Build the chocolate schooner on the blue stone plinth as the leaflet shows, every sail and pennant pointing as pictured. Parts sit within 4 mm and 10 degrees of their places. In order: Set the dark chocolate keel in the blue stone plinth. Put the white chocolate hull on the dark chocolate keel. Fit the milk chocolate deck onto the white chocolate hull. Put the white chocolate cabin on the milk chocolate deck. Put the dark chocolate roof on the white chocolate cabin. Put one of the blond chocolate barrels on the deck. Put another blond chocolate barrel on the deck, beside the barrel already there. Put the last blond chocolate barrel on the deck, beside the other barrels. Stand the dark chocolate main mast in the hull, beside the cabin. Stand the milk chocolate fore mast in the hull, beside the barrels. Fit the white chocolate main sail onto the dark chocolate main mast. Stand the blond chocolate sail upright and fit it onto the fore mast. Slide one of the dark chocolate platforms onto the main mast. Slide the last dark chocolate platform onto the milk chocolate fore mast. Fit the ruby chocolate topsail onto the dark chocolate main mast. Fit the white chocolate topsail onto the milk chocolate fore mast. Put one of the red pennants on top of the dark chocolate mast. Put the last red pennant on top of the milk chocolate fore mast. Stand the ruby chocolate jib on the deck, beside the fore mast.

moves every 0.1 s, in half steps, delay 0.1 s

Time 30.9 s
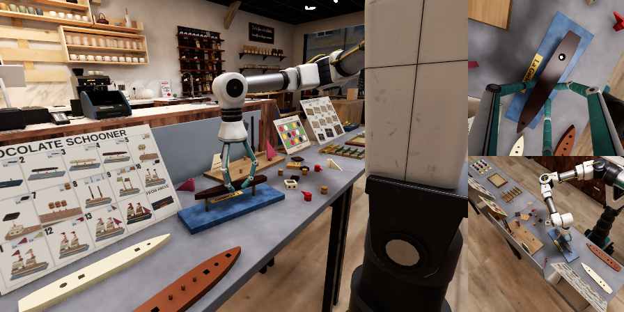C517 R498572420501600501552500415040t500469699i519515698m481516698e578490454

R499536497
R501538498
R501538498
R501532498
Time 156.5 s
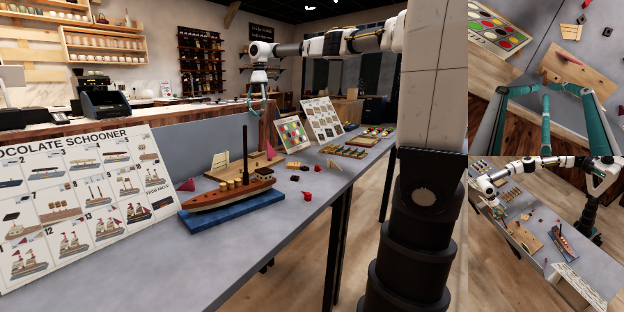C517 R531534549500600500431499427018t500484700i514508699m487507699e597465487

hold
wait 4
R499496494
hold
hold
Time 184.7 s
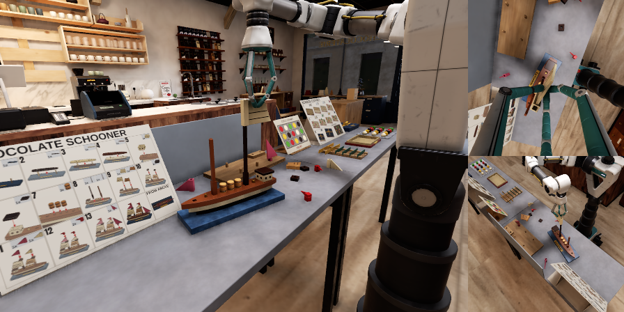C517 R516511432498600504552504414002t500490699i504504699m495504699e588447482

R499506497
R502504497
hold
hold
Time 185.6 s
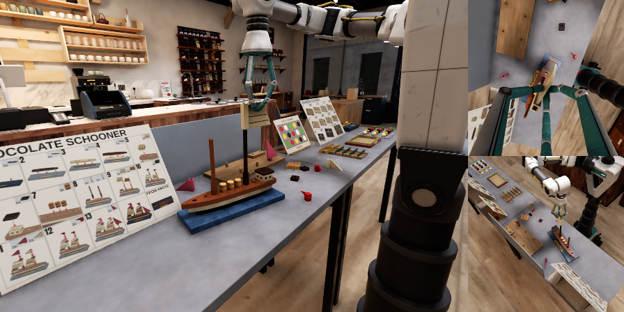C517 R516516432498600504552504414002t500490699i504504699m495504699e587450483

R498574496499500502500e506536509
R499578497e506538509
R500580496e505538508
R500580496
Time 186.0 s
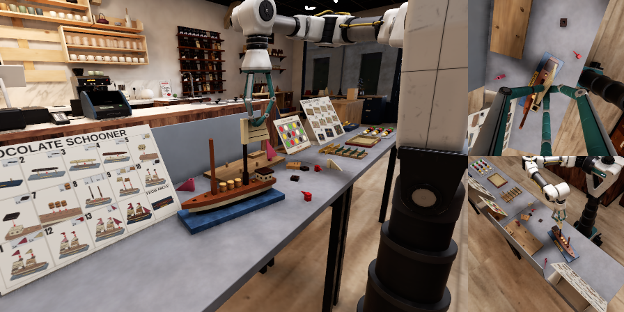C517 R516528432498600503552504414002t500490699i504504699m495504699e587456484

R500582496
R497574498500500500500
R499564497
R499548497
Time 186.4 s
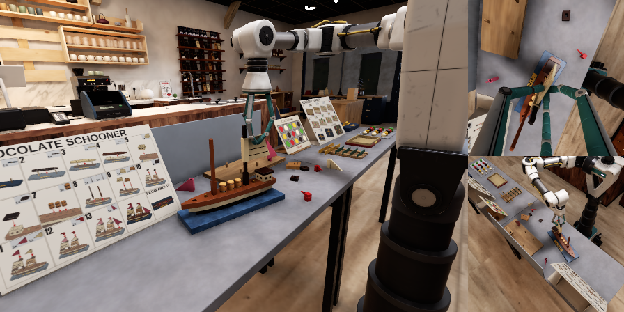C517 R515542432498600503552504414002t500490699i504504699m495504699e586463484

R500532496
R499520497
R500510496
hold
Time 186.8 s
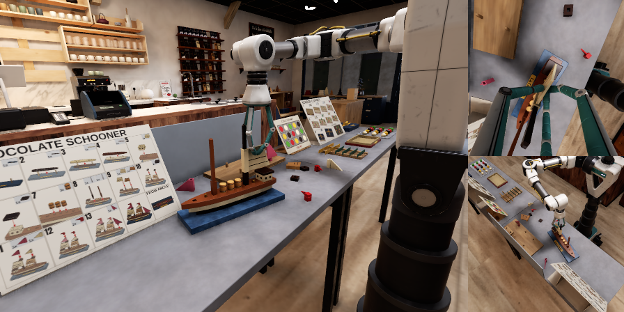C517 R515548432498600503552504414002t500490699i504504699m495504699e586466484

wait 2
Rt500508497i490494495m509493496
Rt500503499i497498499m503498499
Rt500499500i501500500m499500500
Rt500499500i501501500m499501500
Rt500498500i501501500m498501500
Rt500498500i502501500m498501500
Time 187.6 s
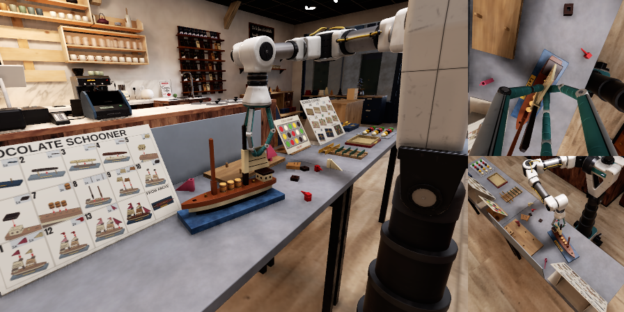C517 R516548432498600503552504414006t500487699i506505699m494505699e586466484

Rt500495500i506503500m494503500
Ri508503500m494503500
Rt500498500
Rt500501500m497501501
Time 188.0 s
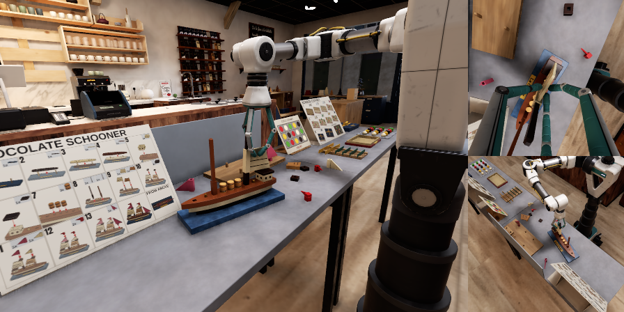C517 R515548432498600503552504414018t500483699i512508699m488508699e586466484

R499496497
R499482497
R502464497
R503432495
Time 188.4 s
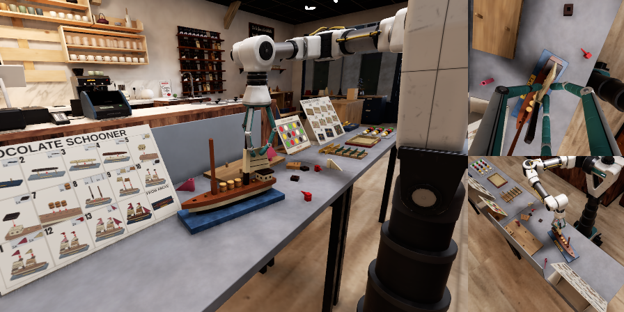C517 R515546432498600503552504414020t500484699i514508700m486509700e586465484

R503406495
R502386494e511440497
R502384494
R502400494
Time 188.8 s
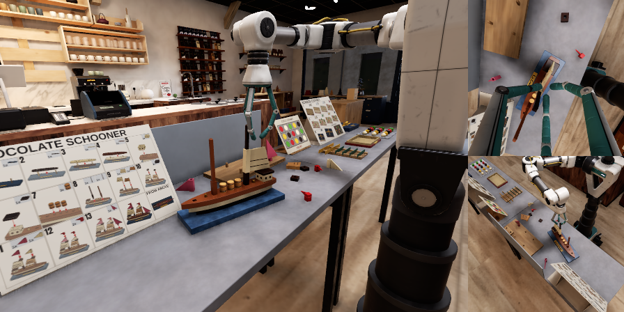C517 R516529431497600503551504414020t500484699i514508700m486509700e587456484

R502420494
R502446494
R500464496
R500482496
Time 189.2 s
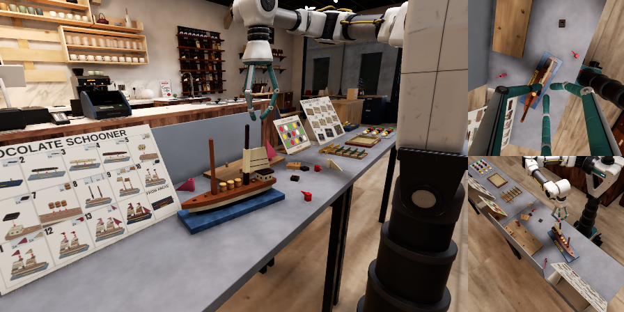C517 R516518431498600503552504414020t500484699i514508700m486509700e588451483

hold
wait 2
Rt500496501i504502501m496502501
Rt500477505i520511505m480511505
Rt500448506i544525506m456525506
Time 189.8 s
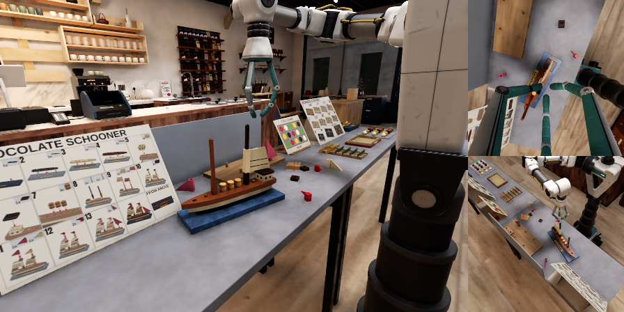C517 R516517431498600503552504414025t500481700i516510700m483510700e587450483

Rt500439501i558533500m442533500
Rt500447494i548528494m452527494
Rm474515493
Rt500488497
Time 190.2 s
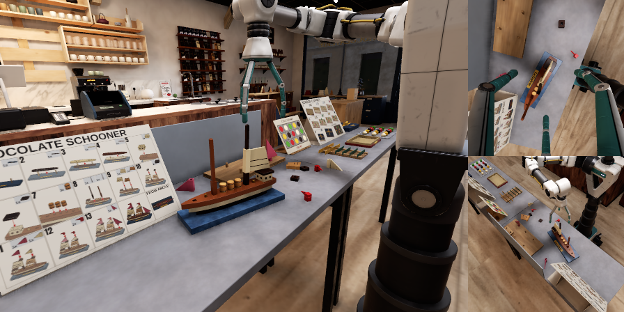C517 R516517431498600503552504414169t500410701i579545701m421545702e587450483

hold
hold
R501482498t500506500i495497500m505497500
R503466502499502497500t500512500i490494500m510494500
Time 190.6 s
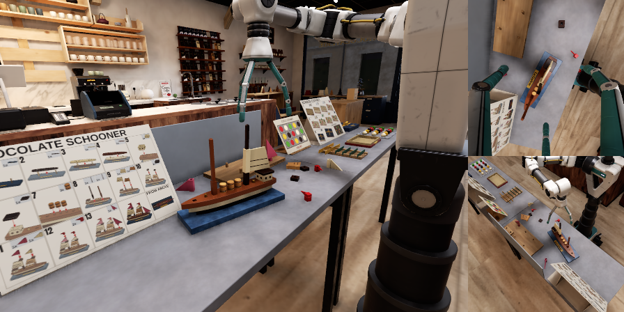C517 R516517431498600503552504414175t500405700i582547700m418547699e588450483

R508458514499504494500t500511500i490494500m510494500
R518468528498506492500t500511500i490494500m510494500
R530502550499508490500t500511500i490494500m510494500
R542534569497508489500t500511500i490494500m510494500
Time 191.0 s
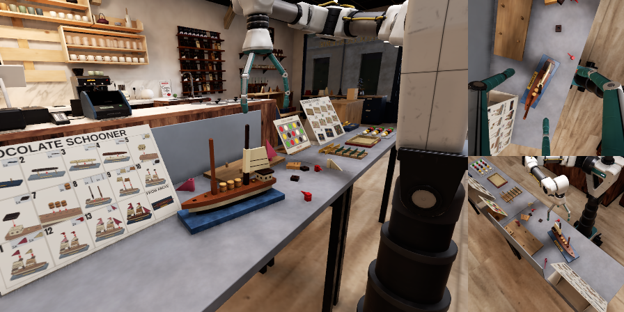C517 R519512435502600502549501413143t500422700i568539700m432539700e591448483

R549562583497510486500t500511500i490494500m510494500
R554574591498512485500t500511500i490494500m510494500
R557580593499514483500t500511500i490494500m510494500
R557582593499514483500t500511500i490494500m510494500e563538516
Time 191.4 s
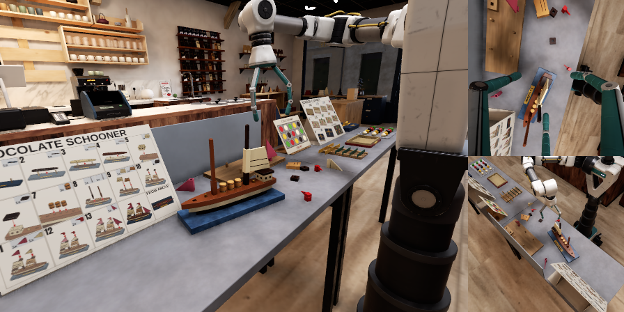C517 R528524451510599500543495410113t500437700i555531700m445531700e601456487

R557582593499514483500t500511500i490494500m511494500
R555582593499514483500t500511500i490494500m511494500
R555584593500514481500t500511500i490494500m511494500
R555584593500514481500t500512495i489494493m510494491
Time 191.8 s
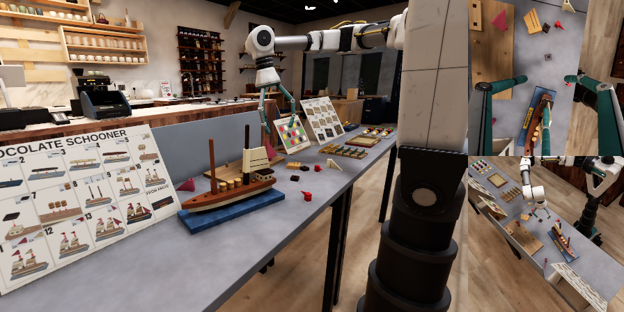C517 R539538467520598497534490407083t500451700i542524700m459524700e610462489

R556582595502512482500t500512485i489494483m510494481
R556582595502512482500t500512475i490494474m510494471
R556582595503512483500t500512474i491495476m509495478
R557582593501512484500t500511484i492495486m509495488
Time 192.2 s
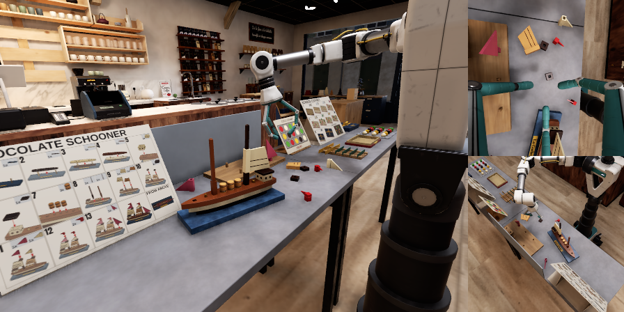C517 R549553484531595495526486404048t500469674i526515673m474515671e614468490

R556580592502512485500t500510494i492496495m507496497
R555576589501510487500t500504498i496498498m505497498e503526499
R548568578504508490500t500502499i498499499m502499499
R539558565503504492500t500502499i498499499m502499499
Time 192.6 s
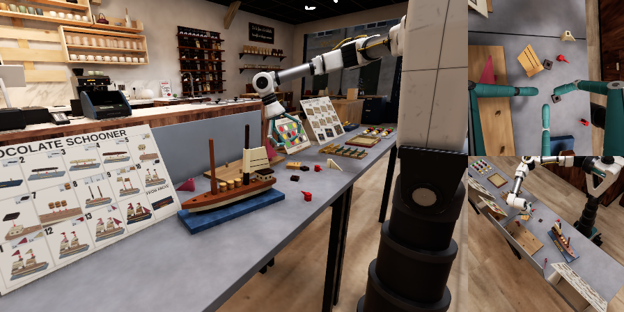C517 R559566499538592492518484403032t500477667i519511667m481511667e615473489

R529546544503504495500t500505498i495497498m504498498
R518538528503502495500t500501500i499499500m501500500
R509532515t500499501m499501501
R504532505
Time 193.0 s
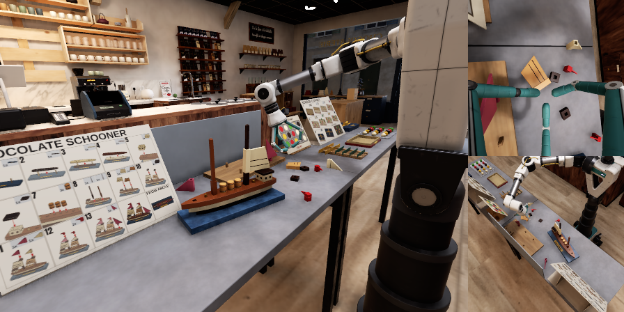C517 R563574506541591493516485402027t500479667i517510667m483510667e614476489

R503542499i501501501
R501552498
R501548498
R499538497
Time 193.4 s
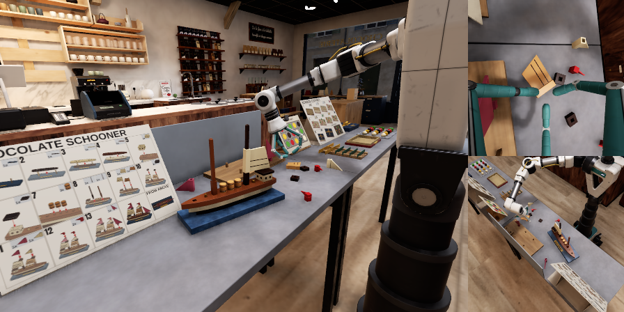C517 R563582506541591493516485402029t500479667i518510668m482511667e612480489

R499526497
R500520496
hold
hold
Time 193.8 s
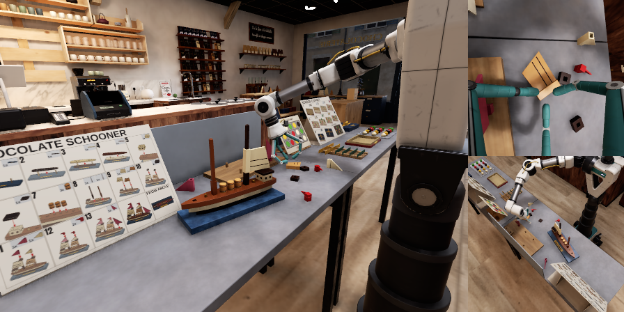C517 R563586506541591493516485402029t500479667i518510668m482511667e611482488

hold
hold
R504510493501502498500
R506522490501504498500
R512528489
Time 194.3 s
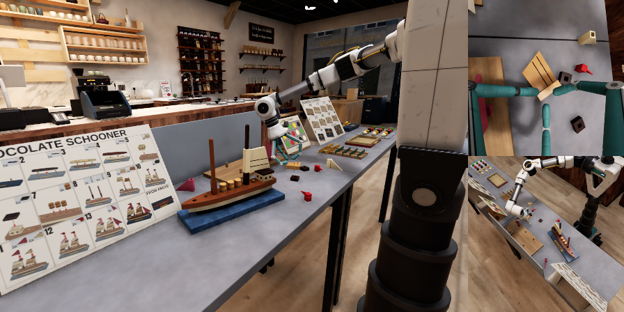C517 R564589506542591493515486402029t500479667i518510668m482511667e611483488

R513524491
R510514495
R505506496
hold
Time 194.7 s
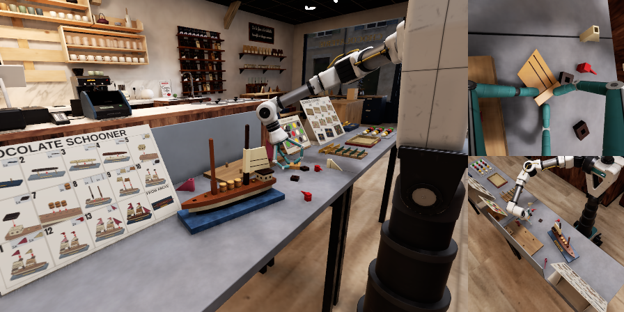C517 R565592505542591493514486402029t500479667i518510668m482511667e612485488

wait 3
R499500497
R499500497499500502500
R499502497
R499502497
R499504497
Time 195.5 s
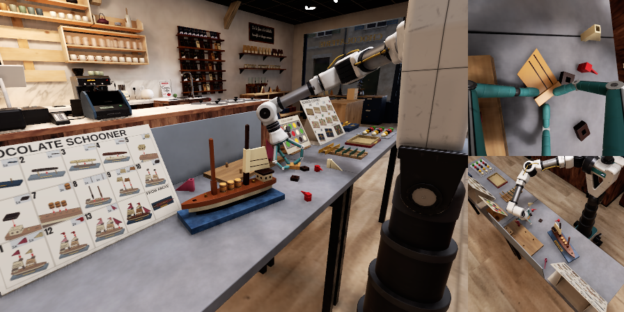C517 R565592505541591492514485402029t500479667i518510668m482511667e612485488

R499496497t500499501
Rt500499502
hold
hold
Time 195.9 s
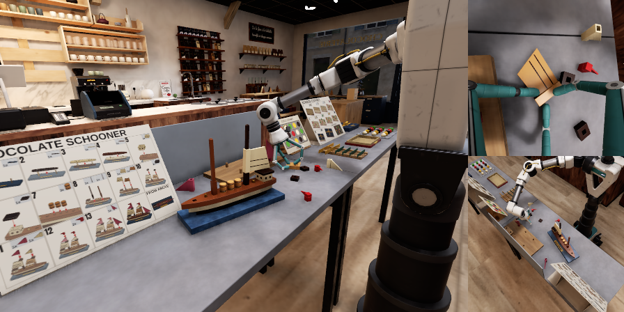C517 R565592505541591492514485402029t500480667i518510668m482511667e612485488

Rt500499501
hold
R502500497t500504500i496498500m503498500
Rt500505500m508495500
Rt500505500i496497500m504497500
Rt500505500i496497500m504498500
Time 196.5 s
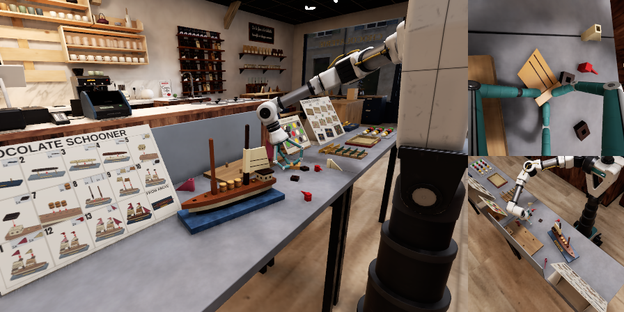C517 R565592505541591492515485402020t500484667i514508668m486508668e612485488

Rt500499500i496497500m499500500
Rt500501499i498499499m502498499
Rt500503498i497499498m506496497
Ri498499497
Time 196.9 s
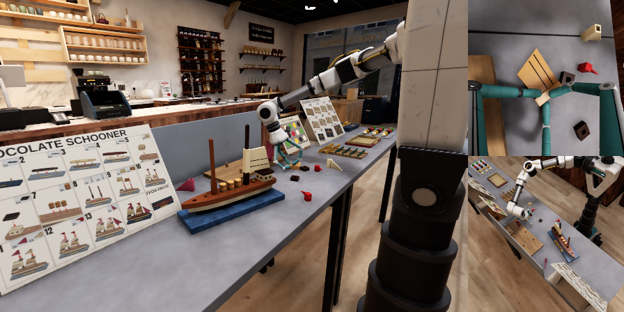C517 R565592505541591492515485402016t500485667i511506667m487509668e612485488

Rt500504498i498499498m506496497
Rt500502500i501500500m503496498
R499498497
Rm502495498
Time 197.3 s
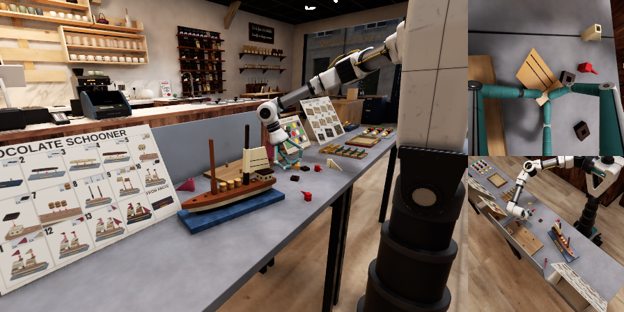C517 R565592505541591492514485402014t500485667i510505666m488509668e612485488

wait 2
Rt500502499
Rt500503499i499500500
Rm503494497
Ri498499500
Rm503493497
hold
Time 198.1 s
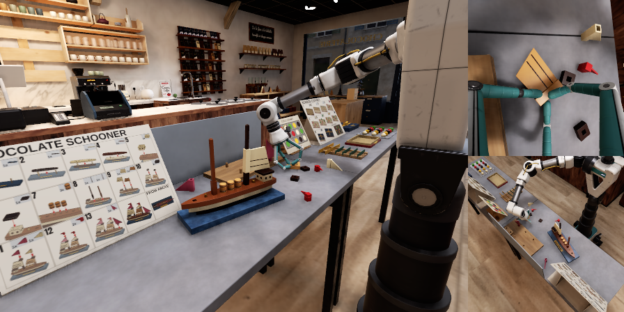C517 R565592505541591492515485402013t500486667i509505665m488509668e612485488

R499494497
R501484498
R499472497502500504500
R499460494505500515500i501501500m503498498
